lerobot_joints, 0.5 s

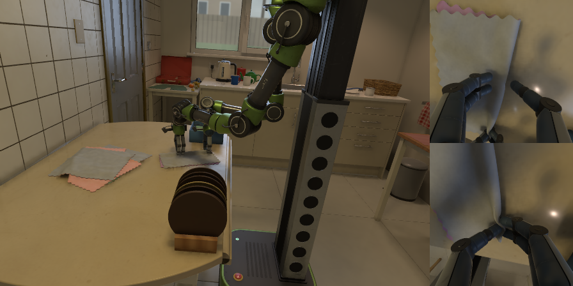R joints 5 -12 107 44 -107 79, 358 -160 799, -2 9 -100, 25 -96 -9, 0, tips 0 -7 142, 12 7 145, -12 7 145. L joints -36 17 76 17 -64 148, 503 -109 806, -4 9 -99, 44 -89 -10, 30, tips 0 24 145, 12 -23 147, -12 -23 146. Torso joints 656. Base. Camera 273 1120 1342, 4 -93 -36, -100 -6 6
{"right_j1.pos": 4.9, "right_j2.pos": -12.5, "right_j3.pos": 107.4, "right_j4.pos": 44.3, "right_j5.pos": -107.2, "right_j6.pos": 79.3, "right_grip.pos": 0, "right_thumb_x.pos": 0.0, "right_thumb_y.pos": -7.5, "right_thumb_z.pos": 142.5, "right_index_x.pos": 11.5, "right_index_y.pos": 6.7, "right_index_z.pos": 144.9, "right_middle_x.pos": -11.5, "right_middle_y.pos": 7.0, "right_middle_z.pos": 144.7, "left_j1.pos": -35.6, "left_j2.pos": 17.3, "left_j3.pos": 76.4, "left_j4.pos": 17.2, "left_j5.pos": -63.6, "left_j6.pos": 148.3, "left_grip.pos": 24, "left_thumb_x.pos": 0.0, "left_thumb_y.pos": 23.8, "left_thumb_z.pos": 145.4, "left_index_x.pos": 11.5, "left_index_y.pos": -23.0, "left_index_z.pos": 146.5, "left_middle_x.pos": -11.5, "left_middle_y.pos": -23.2, "left_middle_z.pos": 146.5, "t1.pos": 656.4, "forward.pos": 0.0, "left.pos": 0.0, "turn_left.pos": 0.0}

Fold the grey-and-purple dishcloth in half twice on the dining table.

{"right_j1.pos": 4.9, "right_j2.pos": -12.4, "right_j3.pos": 107.4, "right_j4.pos": 44.3, "right_j5.pos": -107.2, "right_j6.pos": 79.3, "right_grip.pos": 0, "right_thumb_x.pos": 0.0, "right_thumb_y.pos": 8.6, "right_thumb_z.pos": 133.5, "right_index_x.pos": 11.5, "right_index_y.pos": -6.6, "right_index_z.pos": 138.7, "right_middle_x.pos": -11.5, "right_middle_y.pos": -5.4, "right_middle_z.pos": 139.3, "left_j1.pos": -31.6, "left_j2.pos": 16.8, "left_j3.pos": 80.7, "left_j4.pos": 23.4, "left_j5.pos": -69.9, "left_j6.pos": 138.3, "left_grip.pos": 24, "left_thumb_x.pos": 0.0, "left_thumb_y.pos": 23.7, "left_thumb_z.pos": 145.4, "left_index_x.pos": 11.5, "left_index_y.pos": -23.3, "left_index_z.pos": 146.6, "left_middle_x.pos": -11.5, "left_middle_y.pos": -24.1, "left_middle_z.pos": 146.8, "t1.pos": 656.4, "forward.pos": -0.2, "left.pos": 0.0, "turn_left.pos": 0.0}
